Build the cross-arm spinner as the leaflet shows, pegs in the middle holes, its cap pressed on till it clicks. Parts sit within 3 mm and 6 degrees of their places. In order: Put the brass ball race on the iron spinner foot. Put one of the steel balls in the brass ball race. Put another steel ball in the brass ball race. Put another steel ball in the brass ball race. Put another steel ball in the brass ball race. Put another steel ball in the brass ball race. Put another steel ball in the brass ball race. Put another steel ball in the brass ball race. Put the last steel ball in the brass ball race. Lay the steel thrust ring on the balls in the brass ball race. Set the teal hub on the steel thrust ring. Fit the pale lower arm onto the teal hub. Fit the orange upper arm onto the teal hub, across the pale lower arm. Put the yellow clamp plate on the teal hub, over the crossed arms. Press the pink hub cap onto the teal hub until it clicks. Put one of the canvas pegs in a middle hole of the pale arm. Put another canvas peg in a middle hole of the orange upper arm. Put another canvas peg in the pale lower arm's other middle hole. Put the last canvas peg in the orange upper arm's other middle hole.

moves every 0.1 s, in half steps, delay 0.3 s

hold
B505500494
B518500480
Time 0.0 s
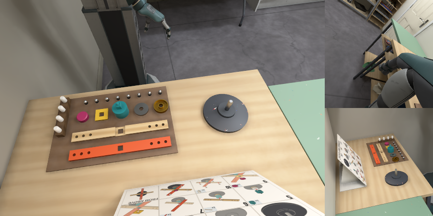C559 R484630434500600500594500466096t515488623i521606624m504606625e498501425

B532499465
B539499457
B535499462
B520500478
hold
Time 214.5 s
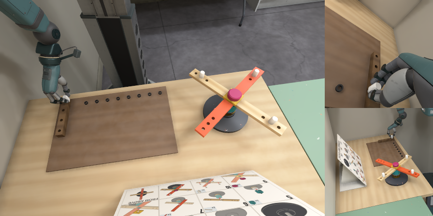C559 R396635347500600500475500403010t515533624i524558626m507559625e394496360

R615482469500468500500t502513496m500494497
R616482467501468498500
R616482467501470498500
R615480469498472499500
R614480470498472499500
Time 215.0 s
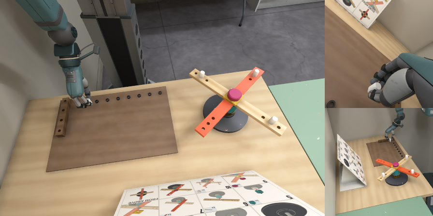C559 R423631339500600500504500400010t515533624i524558626m506558625e416491360

R615480469500474500500
R615482471501476498500
R614482470501478498500
R614480470498478499500
R614480470498478499500
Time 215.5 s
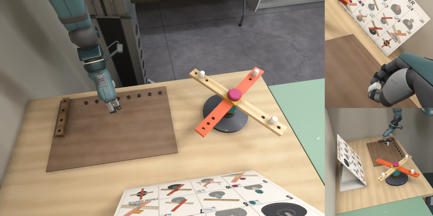C559 R452626330500600500529500404010t515534624i524558626m506558625e436486365

R613482472500480500500
R611482471501482498500
R611482471501484498500
R611480471498484499500
R611480471498484499500
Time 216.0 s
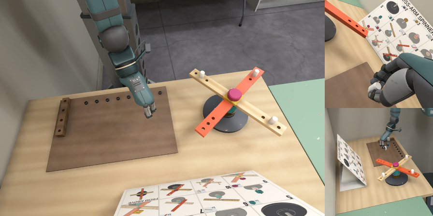C559 R480621322499600500547500412010t515534624i524558626m506558625e449485371

R611482471498486499500
R608482472501488498500
R603482473501490498500
R586490477498490499500
R563498484498492499500
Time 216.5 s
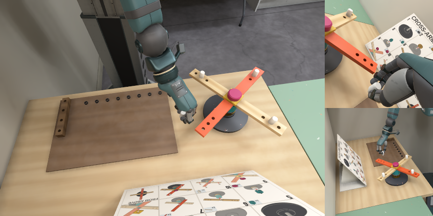C559 R509617314500600500559500419010t515534624i524558626m506558625e460489374

R533502492
R513500498
hold
hold
R500502500499502497500
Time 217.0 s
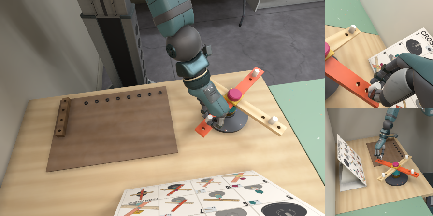C559 R525615310500600500564500423010t515534624i524558626m506558625e467497375

R503504499
R503506499499502497500
R503506499499502497500
R500506500
R500506500
